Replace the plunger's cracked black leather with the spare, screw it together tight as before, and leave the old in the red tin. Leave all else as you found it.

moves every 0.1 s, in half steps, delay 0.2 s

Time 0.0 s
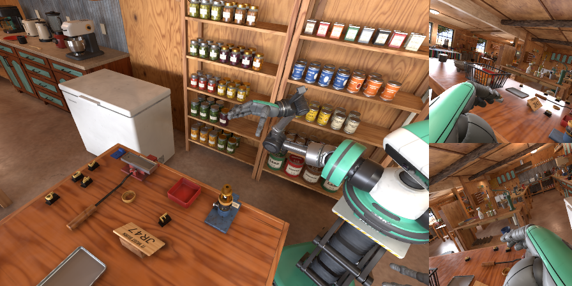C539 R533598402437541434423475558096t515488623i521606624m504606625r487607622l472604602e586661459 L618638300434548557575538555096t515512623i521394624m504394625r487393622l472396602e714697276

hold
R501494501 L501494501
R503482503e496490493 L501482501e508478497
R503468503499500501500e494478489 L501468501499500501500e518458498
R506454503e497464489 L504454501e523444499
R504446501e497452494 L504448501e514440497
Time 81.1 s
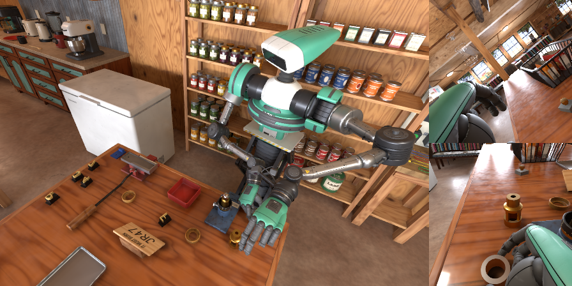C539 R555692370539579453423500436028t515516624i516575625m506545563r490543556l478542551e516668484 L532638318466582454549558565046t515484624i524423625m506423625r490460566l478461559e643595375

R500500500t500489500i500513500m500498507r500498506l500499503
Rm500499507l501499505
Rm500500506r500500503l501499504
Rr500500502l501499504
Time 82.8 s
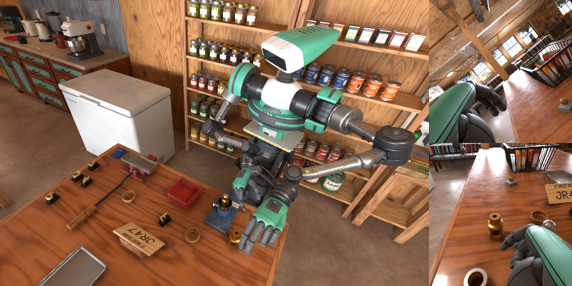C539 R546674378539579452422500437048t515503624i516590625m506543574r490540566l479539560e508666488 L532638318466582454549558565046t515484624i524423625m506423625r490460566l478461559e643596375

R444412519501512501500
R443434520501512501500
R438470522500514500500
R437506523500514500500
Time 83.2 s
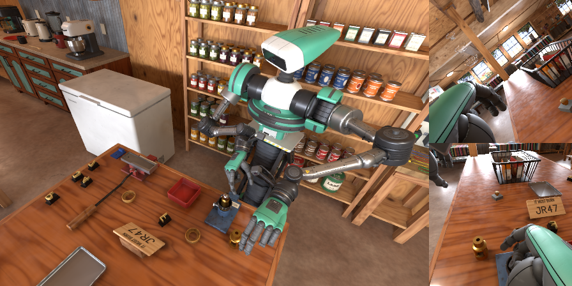C539 R535656383534579449417500444048t515503624i516590625m506543574r490540566l479539560e503662486 L532638318465582454549558565046t515484624i524423625m506423625r490460566l478461559e643595375

R436542522500514500500
R443564517500514500500
R456572506500512500500e496512545
R476568491500508500500e502510524
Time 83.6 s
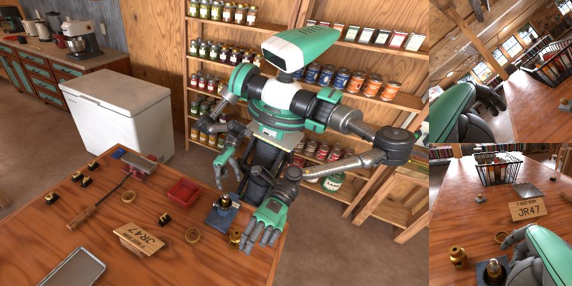C539 R522659387529579446412500452048t515503624i516590625m506543574r490540566l479539560e499662492 L532638318465582454549558565046t515484624i524423625m506423625r490460566l478461559e643595375

R496562477500504500500e510510504
R510558471
R515544470
R512532476
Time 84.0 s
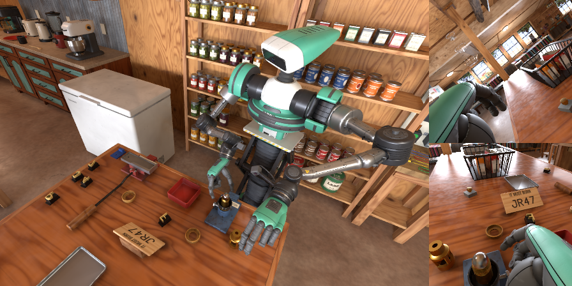C539 R518673384527579445410500456048t515503624i516590625m506543574r490540566l479539560e499665498 L532638318466582454549558565046t515484624i524423625m506423625r490460566l478461559e643596375

R508520486
R505512491
hold
hold
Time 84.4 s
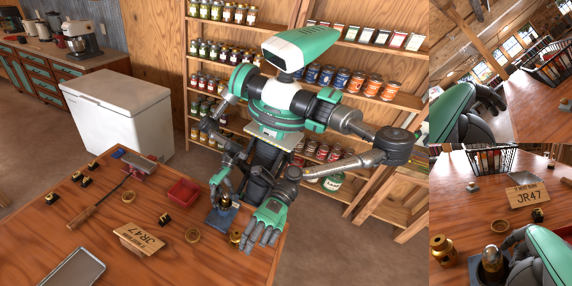C539 R520679380527579445410500456048t515503624i516590625m506543574r490540566l479539560e503666495 L532638318466582454549558565046t515484624i524423625m506423625r490460566l478461559e643595375

hold
Rt500506500i499494500
Rt500511500i499488500
Rt500512500i500487500
Rt500511500i500488500
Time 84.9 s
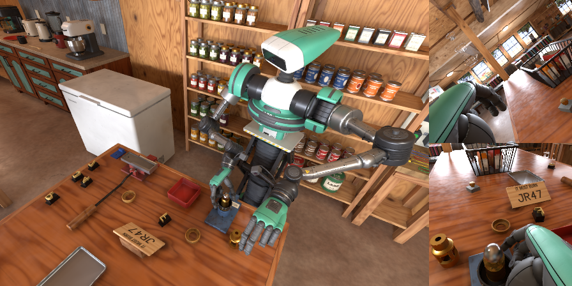C539 R521679380527579445410500456043t515506624i515586625m506543574r490540566l479539560e503666495 L532638318466582454549558565046t515484624i524423625m506423625r490460566l478461559e643596375

Rt500499500i500499500
Rt501504500i501495500m500500499r500500499l500500499
Rt501507499i502492499m500500497r500500497l501500497
Rt500508499i501492499
R500498500t500510499i500491499m500500497r500500497l501500497
R500492500i500491499m500500497r500500497l500500497
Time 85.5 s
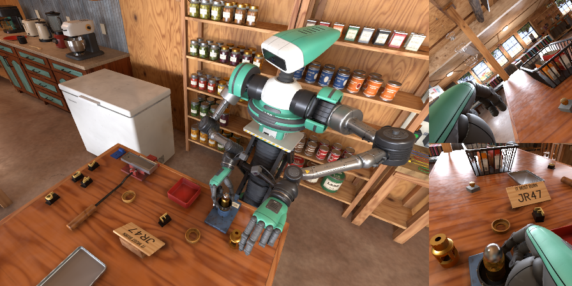C539 R521679380527579445410500456034t515512625i515579626m506543573r490540565l479539558e503666495 L532638318466582454549558565046t515484624i524423625m506423625r490460566l478461559e643596375

R500482500m500500497r500500497
R500472500m500500497r500500497l500500498
R500464500m500500497r500501497l500501498
R500456500
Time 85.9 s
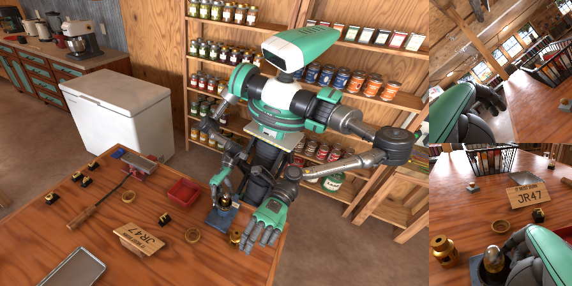C539 R520678380527579445410500456034t515512624i515578625m506543569r490540561l479539555e503666495 L532638318466582454549558565046t515484624i524423625m506423625r490460566l478461559e643596375

R500454500m500500497r500501498l500501498
R500452500e491484480
R499450501e488482481
R492446503501502501500m500501499r499501499l500501499
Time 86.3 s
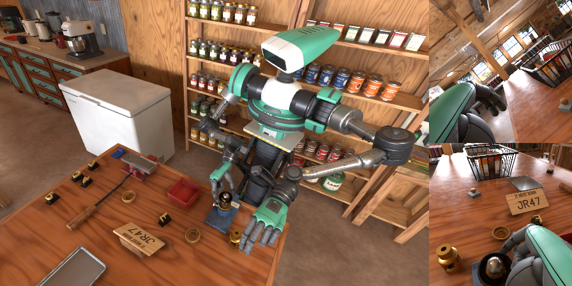C539 R520670380527579445410500457034t515512624i515578625m507544565r490541558l479540552e502665492 L532638318466582454549558565046t515484624i524423625m506423625r490460566l478461559e643596375

R478448509504506501500
R460454517509510503500
R440476526513514504500m500501499r500502499
R425500531517518505500
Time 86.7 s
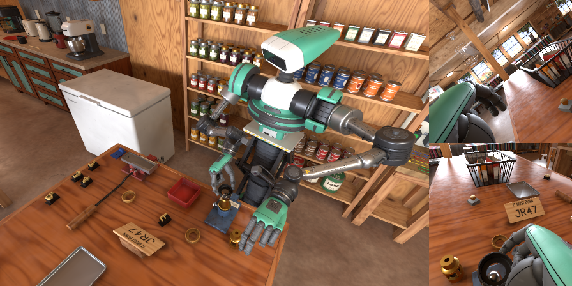C539 R519661380526579445410500457034t515512624i515578625m507544563r490541557l478541551e500661488 L532638318466582454549558565046t515484624i524423625m506423625r490460566l478461559e643596375

R415526535520522505500e475488521
R413542537520522505500
R413548537519522506500
R415552535519520506500
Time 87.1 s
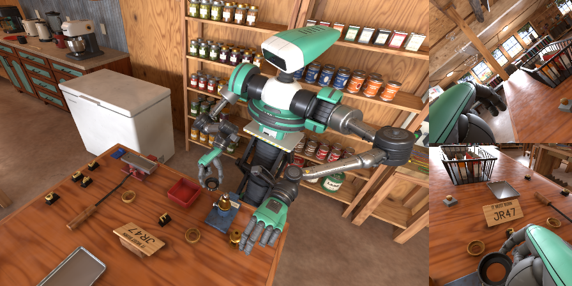C539 R507657386518585450406501467035t515512624i515578625m506545562r490543556l478542551e496658489 L532638318465582454549558565046t515484624i524423625m506423625r490460566l478461559e643595375

R419548534517520505500
R423544532516518504500
R437536526513516504500
R457526517510512504500e490492507
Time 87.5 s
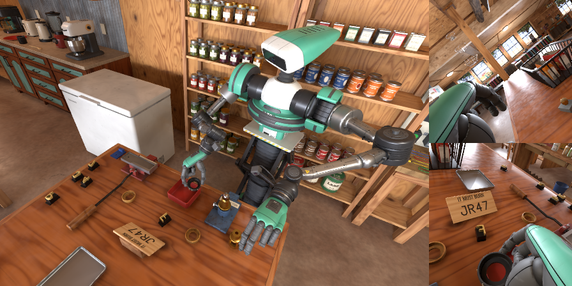C539 R489668393508591460402501482035t515512624i515578625m506545562r490543556l478542551e493658495 L532638318466582454549558565046t515484624i524423625m506423625r490460566l478461559e643595375

R476514511
R490504505
hold
hold
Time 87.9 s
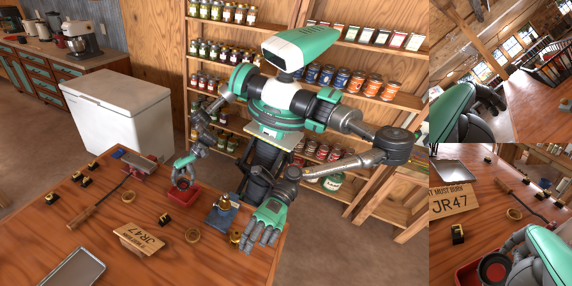C539 R477675399503594467400500492035t515512624i515578625m506545562r490543556l478542551e491657497 L532638318466582454549558565046t515484624i524423625m506423625r490460566l478461559e643595375

hold
R503506500
R503514500
R503528500
R504540501
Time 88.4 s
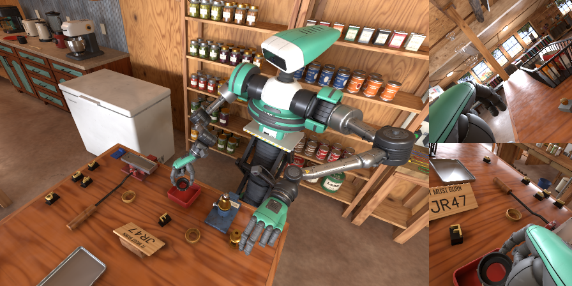C539 R477675399502594467400500492035t515512624i515578625m506545562r490543556l478542551e491657498 L532638318466582454549558565046t515484624i524423625m506423625r490460566l478461559e643595375

R504550501
R503552500
R503550500
R501542501
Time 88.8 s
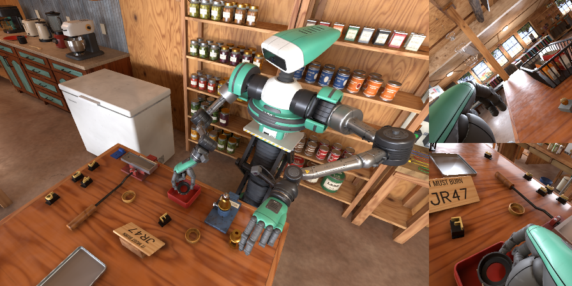C539 R477681399503594467400500492035t515512624i515578625m506545562r490543556l478542551e493659499 L532638318466582454549558565046t515484624i524423625m506423625r490460566l478461559e643595375

R501532501
R500522500
R500512500
R499508501
